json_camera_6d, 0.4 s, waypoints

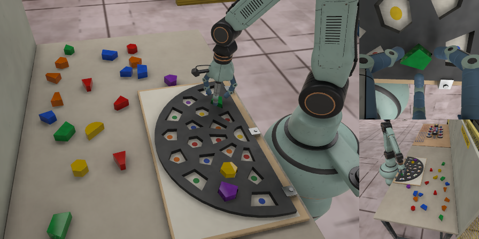R 133 -83 1094, -3 73 68, 24 -66 72, 52, tips 0 -34 146, 30 17 147, -30 17 147. Base. Camera 742, 2 -73 -69
{"arm": {"position": [0.133, -0.083, 1.094], "rotation": [-0.971, -0.186, 0.153, 0.239, -0.656, 0.716], "gripper": 0.052, "thumb": [0.000, -0.034, 0.146], "index": [0.030, 0.017, 0.147], "middle": [-0.030, 0.017, 0.147]}, "base": [0.000, 0.000, 0.000]}

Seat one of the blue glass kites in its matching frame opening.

{"arm": {"position": [0.004, -0.153, 1.131], "rotation": [-0.999, -0.025, -0.033, -0.006, -0.690, 0.724], "gripper": 0.053, "thumb": [0.000, -0.034, 0.147], "index": [0.030, 0.017, 0.147], "middle": [-0.030, 0.017, 0.147]}, "base": [0.000, 0.000, 0.000]}
